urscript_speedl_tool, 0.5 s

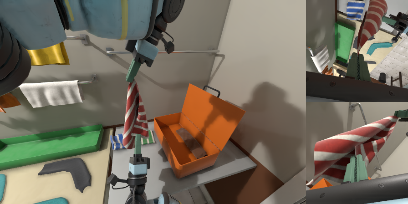R -62 333 302, -4 -57 82, 32 -79 -53, 2. L -75 90 331, -48 87 11, 25 25 -94, 2. Base. Head -4 29. Camera 1349, 0 48 88, 100 0 0

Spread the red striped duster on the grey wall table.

speedl(in_tool([-0.031, 0.018, 0.015, 0.39, 0.15, -0.13]), a=5) # right
rq_move(255) # right
speedl(in_tool([-0.015, 0.004, 0.033, 0.02, 0.13, -0.01]), a=5) # left
rq_move(242) # left
set_base([0.000, 0.000, 0.000])
set_head([0.00, 0.00])
